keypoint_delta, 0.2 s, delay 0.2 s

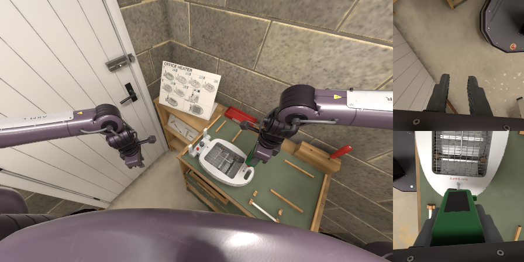R 231 500 232, 1 100 0, 49 0 87, 42. L -249 583 246, 0 100 0, 28 0 -96, 24. Base. Head 5 54. Camera 740, 0 81 58, 100 0 0

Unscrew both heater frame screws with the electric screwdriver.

R500455497506501511494500493 L499499498501501500501500500 B500500500
